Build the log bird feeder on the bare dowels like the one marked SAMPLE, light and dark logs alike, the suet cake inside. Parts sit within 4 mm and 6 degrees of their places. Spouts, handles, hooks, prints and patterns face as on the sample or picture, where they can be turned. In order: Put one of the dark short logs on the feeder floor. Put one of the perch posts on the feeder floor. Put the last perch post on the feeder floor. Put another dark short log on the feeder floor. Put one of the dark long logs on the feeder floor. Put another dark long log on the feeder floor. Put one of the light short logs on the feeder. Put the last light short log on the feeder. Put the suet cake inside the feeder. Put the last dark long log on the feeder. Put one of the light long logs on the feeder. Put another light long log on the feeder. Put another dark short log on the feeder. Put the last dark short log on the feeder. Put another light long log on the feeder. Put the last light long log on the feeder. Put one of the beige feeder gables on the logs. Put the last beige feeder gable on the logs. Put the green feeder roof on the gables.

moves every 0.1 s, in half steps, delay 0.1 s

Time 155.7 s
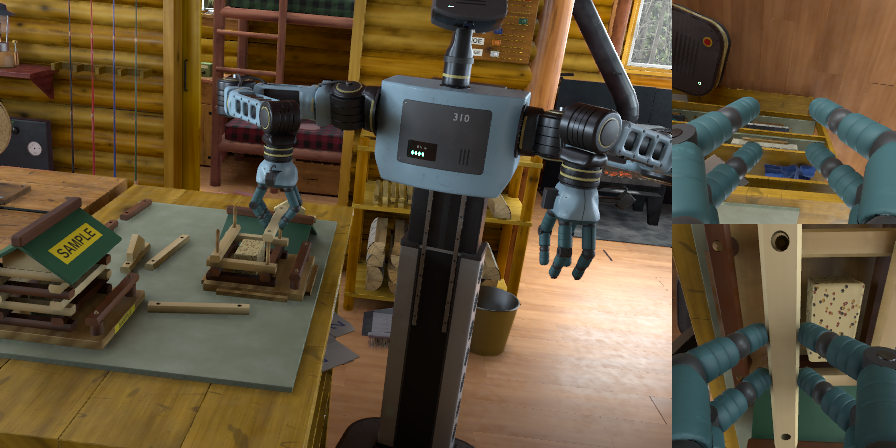C520 R476621587501600501400501509016t518483629i519516629m481516630r481484630e444570657 L597599499500600500502500400032t519524631i519476631m481476631r481524631e656563546

hold
R501510502
R501524502
R501546502
R501562502
R500566503
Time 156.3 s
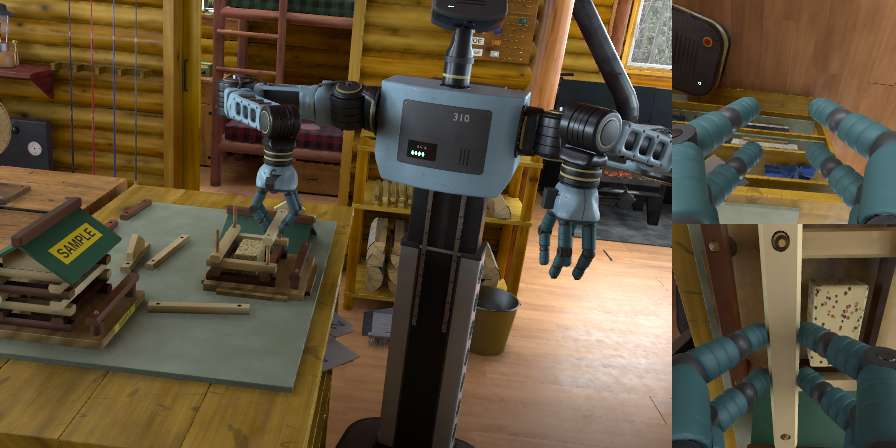C520 R476626587501600501400501509016t518483629i519516629m481516630r481484630e444571656 L597599499500600500502500400032t519524631i519476631m481476631r481524631e656563546

R500560503
R500544503
R501530502
R503516503
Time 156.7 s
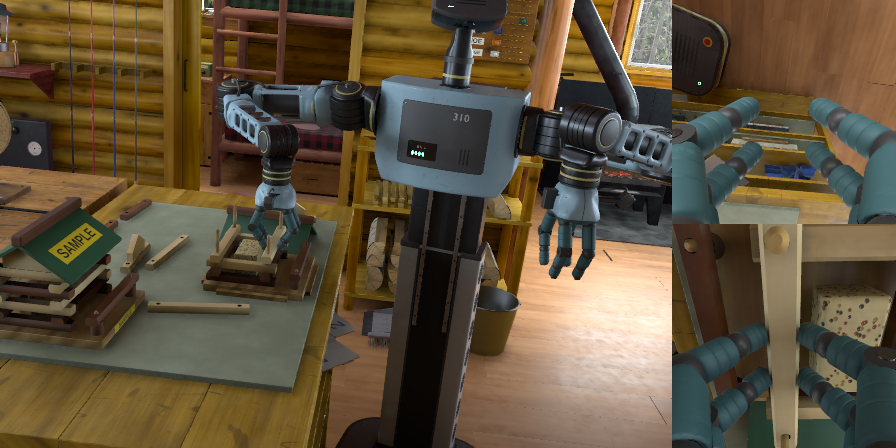C520 R476635587501600501400501509016t518483629i519516629m481516630r481484630e444572656 L597599499500600500502500400032t519524631i519476631m481476631r481524631e656563546

hold
hold
hold
R501502502t500509497i500486494m500485493r500515494
R501498502t500503499i500495498m500495498r500505498
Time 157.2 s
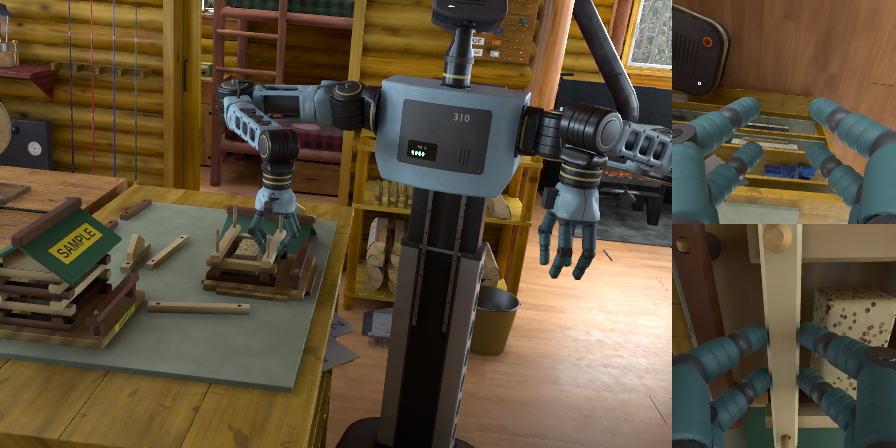C520 R476636587500600501400500509017t518483629i519516629m481516630r481484630e444572656 L597599499500600500502500400032t519524631i519476631m481476631r481524631e656563546

R501484502t500499500i500501500m500501500r500499500
R500466503t500497500i500503500m500503500r500497500
R486438509t500497500i500503500m500503500r500497500
R469418515i500503500m500503500r500497500
R438416528501500502500t500497501i500504501m500504501r500496501
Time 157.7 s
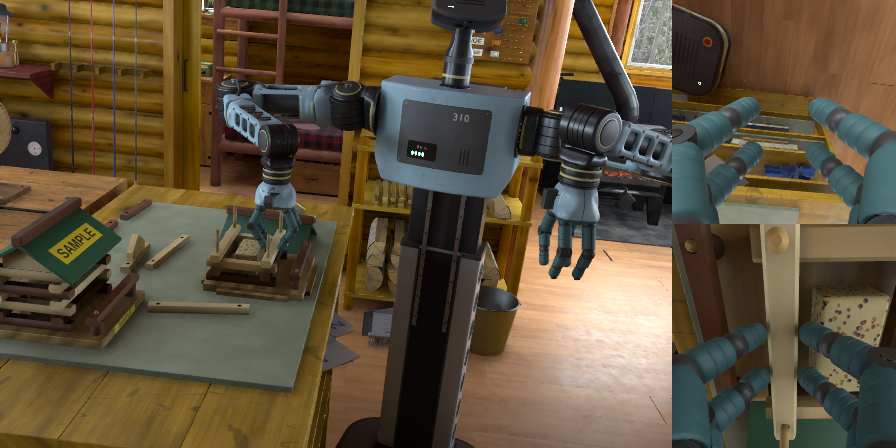C520 R474628588501600501400501509024t518480630i519519630m481520630r481480630e444570658 L597599499500600500502500400032t519524631i519476631m481476631r481524631e656563546

R409424541t500497501i500504501m500504501
R386442550500500503500r500497501
R374460554500500503500t500498501e524474576
R366474558501500504500i500502501e526482569
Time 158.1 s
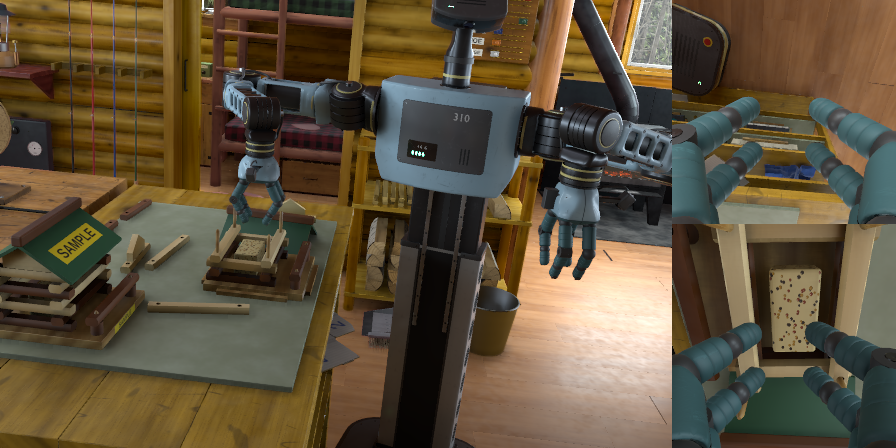C520 R461619593500600501400500509030t518477631i519523631m481523631r481477631e448565670 L597599499500600500502500400032t519524631i519476631m481476631r481524631e656563546

R365486559r500499500
R363494560501500504500
R363502560m500501500
R363508560501500504500
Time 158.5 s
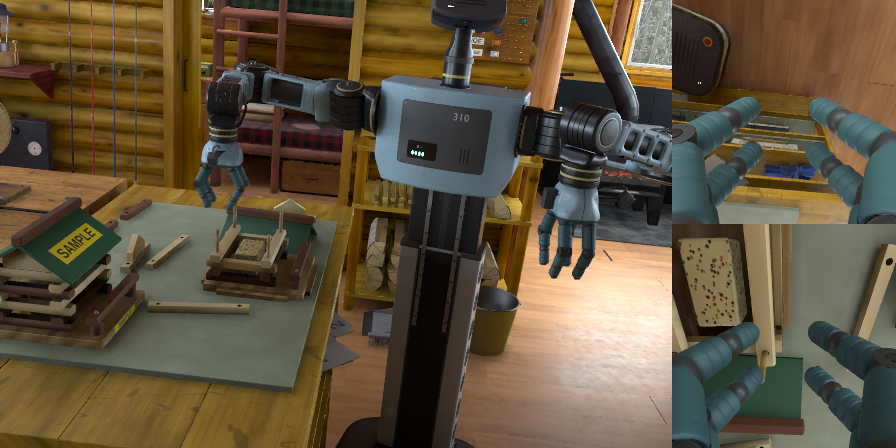C520 R440617602499600501400499509032t518476631i519524631m481523631r481476631e451563679 L597599499500600500502500400032t519524631i519476631m481476631r481524631e656563546

R363512560
R363516560499500506500
R365520559
R365526559501500507500e491508486
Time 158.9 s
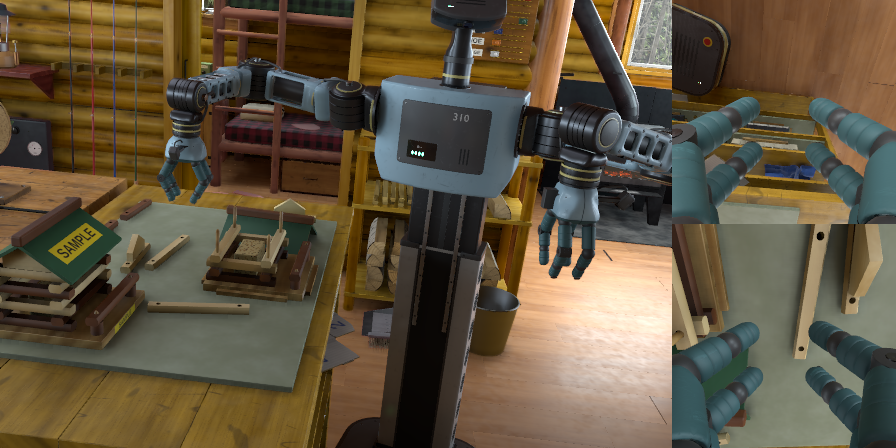C520 R418618611498600500400498509032t518476631i519524631m481524631r481476631e452561680 L597599499500600500502500400032t519524631i519476631m481476631r481524631e656563546

R366530558e487514477
R366534558e483516467
R369540558502500506500e479518458
R371546557
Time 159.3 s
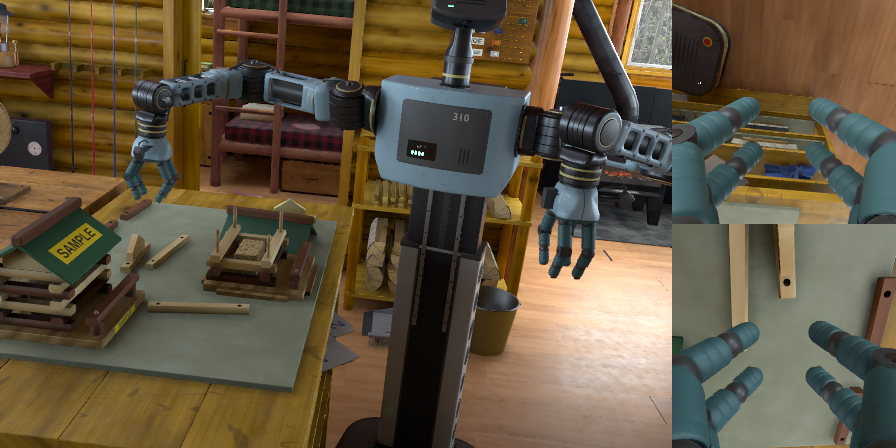C520 R394624622496600501400496509032t518476631i519524631m481524631r481476631e450564676 L597599499500600500502500400032t519524631i519476631m481476631r481524631e656563546

R374554554501500507500
R384564551
R397572545
R429570533
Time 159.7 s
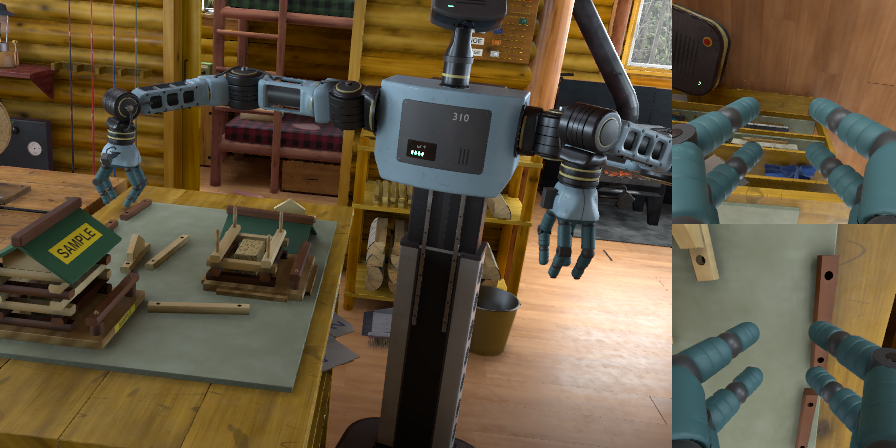C520 R375633630495600500401495509032t518476631i519524631m481524631r481476631e446568665 L597599500500600500502500400032t519524631i519476631m481476631r481524631e656563546

R458560519
R482540510
R495520504
hold
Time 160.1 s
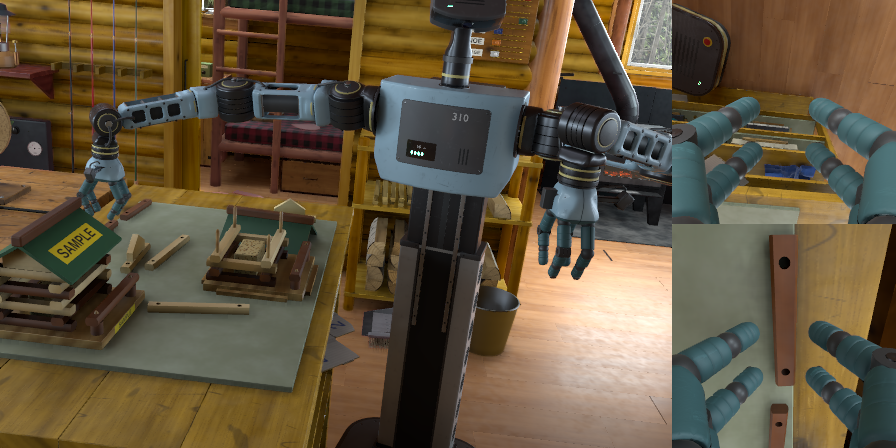C520 R370640632494600501401494509032t518476631i519524631m481524631r481476631e444572658 L597599499500600500502500400032t519524631i519476631m481476631r481524631e656563546

hold
hold
hold
hold
hold
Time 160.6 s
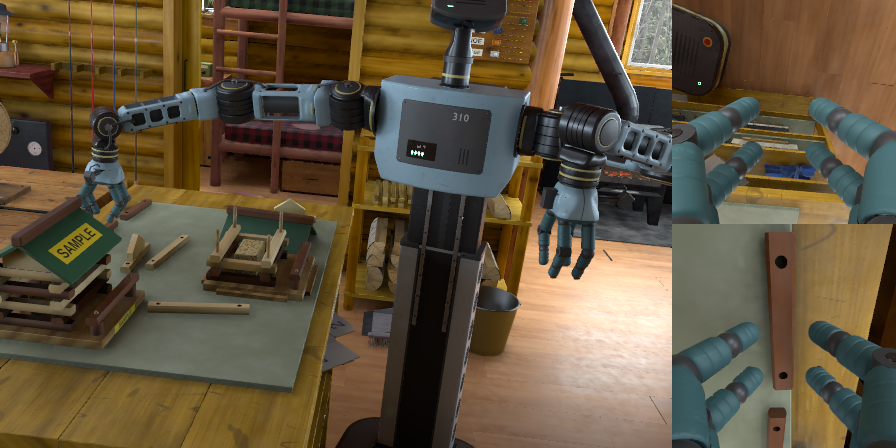C520 R370641632493600501401493509032t518476631i519524631m481524631r481476631e444572658 L597599499500600500502500400032t519524631i519476631m481476631r481524631e656563546

R506496501
hold
hold
hold
hold
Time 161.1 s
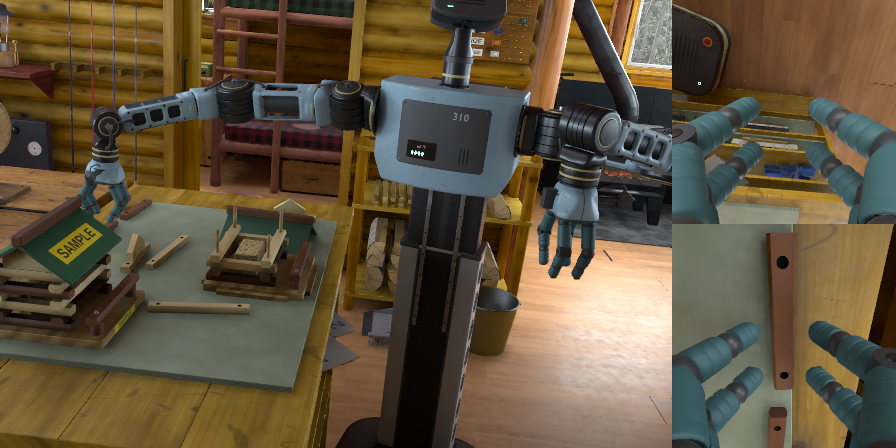C520 R370641632493600501401493509032t518476631i519524631m481524631r481476631e444572658 L597599499500600500502500400032t519524631i519476631m481476631r481524631e656563546

R502510499
R500522500
R500540500
R500550500500500503500
R503548500
